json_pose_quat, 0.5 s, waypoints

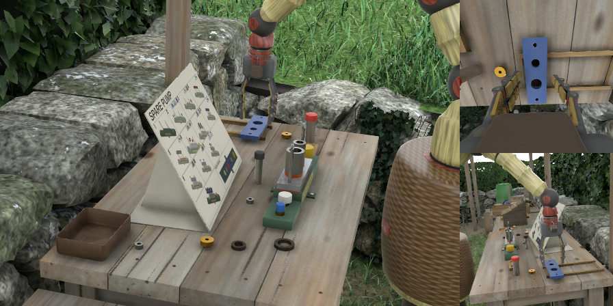R 474 -497 58, 0 0 -100, 95 -32 0, 73. Base. Camera 751 1636 804, -9 -92 -38, -100 8 5
{"arm": {"position": [0.474, -0.497, 0.058], "rotation": [0.002, 0.813, 0.583, -0.001], "gripper": 0.073}, "base": [0.000, 0.000, 0.000]}

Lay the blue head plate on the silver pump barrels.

{"arm": {"position": [0.475, -0.496, 0.032], "rotation": [0.001, 0.813, 0.582, -0.002]}}
